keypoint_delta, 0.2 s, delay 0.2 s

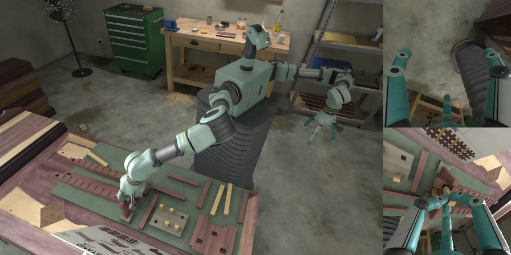R -229 768 447, -32 94 12, -88 -35 33, 4, tips 0 -6 145, 13 6 146, -10 5 146. L 666 740 788, 0 100 0, -72 0 -70, 142, tips 0 82 147, 71 -41 147, -71 -41 147. Base. Camera 969, 2 67 74, 100 -3 0

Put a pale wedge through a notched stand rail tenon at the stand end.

R496506504499499500507503497t500503499i489496494m513498493 L500500500 B500500500
